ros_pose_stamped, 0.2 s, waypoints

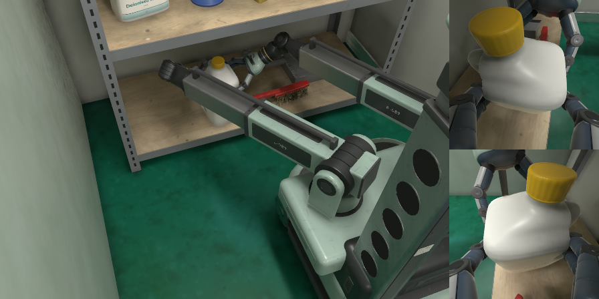R 685 258 285, 12 79 -60, 99 -7 12, 106, tips 0 -62 146, 12 62 147, -12 60 147. L 680 334 287, 27 -65 -71, -96 -26 -12, 106, tips 0 65 146, 12 -59 150, -12 -57 148. Camera -479 667 1424, 59 -19 -78, -32 -95 -1
right_pose: {position: {x: 0.6850, y: 0.2583, z: 0.2853}, orientation: {x: -0.636, y: -0.629, z: -0.360, w: 0.265}}
right_gripper: {position: 0.1058}
right_thumb: {thumb_x: 0.0000, thumb_y: -0.0621, thumb_z: 0.1461}
right_index: {index_x: 0.0115, index_y: 0.0616, index_z: 0.1468}
right_middle: {middle_x: -0.0115, middle_y: 0.0601, middle_z: 0.1475}
left_pose: {position: {x: 0.6801, y: 0.3337, z: 0.2870}, orientation: {x: 0.718, y: -0.581, z: 0.335, w: 0.184}}
left_gripper: {position: 0.1055}
left_thumb: {thumb_x: 0.0000, thumb_y: 0.0646, thumb_z: 0.1460}
left_index: {index_x: 0.0115, index_y: -0.0593, index_z: 0.1498}
left_middle: {middle_x: -0.0115, middle_y: -0.0567, middle_z: 0.1479}

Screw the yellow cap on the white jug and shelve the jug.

right_pose: {position: {x: 0.6843, y: 0.2556, z: 0.2837}, orientation: {x: -0.632, y: -0.633, z: -0.368, w: 0.256}}
right_gripper: {position: 0.1258}
right_thumb: {thumb_x: 0.0000, thumb_y: -0.0764, thumb_z: 0.1448}
right_index: {index_x: 0.0115, index_y: 0.0740, index_z: 0.1463}
right_middle: {middle_x: -0.0115, middle_y: 0.0737, middle_z: 0.1471}
left_pose: {position: {x: 0.6801, y: 0.3383, z: 0.2852}, orientation: {x: 0.718, y: -0.580, z: 0.339, w: 0.181}}
left_gripper: {position: 0.1239}
left_thumb: {thumb_x: 0.0000, thumb_y: 0.0783, thumb_z: 0.1447}
left_index: {index_x: 0.0115, index_y: -0.0682, index_z: 0.1493}
left_middle: {middle_x: -0.0115, middle_y: -0.0688, middle_z: 0.1488}
